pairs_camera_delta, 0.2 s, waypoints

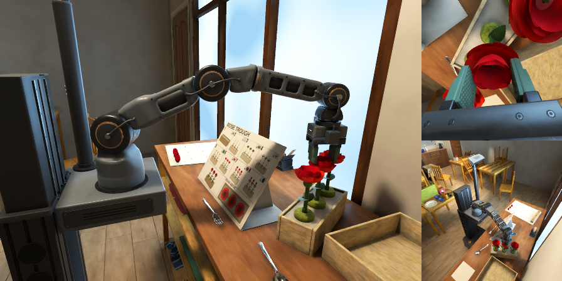R 341 52 745, 0 96 29, 100 -1 4, 51. Base. Camera 500, 0 -96 -28

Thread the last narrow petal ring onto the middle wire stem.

position x=+0 y=+2 z=+1 rotation rx=-0.2 ry=-0.1 rz=+0.1 grip=+11 | base forward=+0 left=+0 turn_left=+0.0
